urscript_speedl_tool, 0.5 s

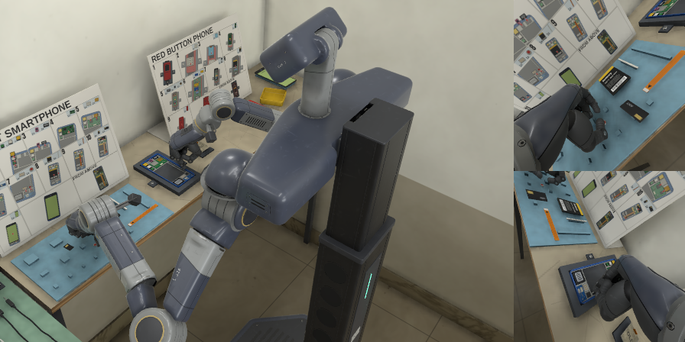R -181 1032 1247, 0 100 0, -100 0 -3, 0, tips 21 44 80, 17 47 124, 6 44 74, -10 40 66, -22 39 60. L -384 1053 963, -3 100 4, 62 5 -79, 3, tips 17 -34 106, 18 -61 108, 6 -43 74, -10 -40 66, -21 -39 60. Base. Camera 1078, 2 64 77, 100 -4 0

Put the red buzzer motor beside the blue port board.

speedl(in_tool([0.000, 0.000, 0.000, 0.00, 0.00, 0.00]), a=5) # right
rq_move(255) # right
set_thumb([0.000, 0.000, 0.000]) # right
set_index([0.000, 0.000, 0.000]) # right
set_middle([0.000, 0.000, 0.000]) # right
set_ring([0.000, 0.000, 0.000]) # right
set_little([0.000, 0.000, 0.000]) # right
speedl(in_tool([-0.018, 0.006, 0.004, 0.00, -0.01, 0.02]), a=5) # left
rq_move(245) # left
set_thumb([0.000, 0.000, 0.000]) # left
set_index([0.000, 0.000, 0.000]) # left
set_middle([0.000, 0.000, 0.000]) # left
set_ring([0.000, 0.000, 0.000]) # left
set_little([0.000, 0.000, 0.000]) # left
set_base([0.000, 0.000, 0.000])
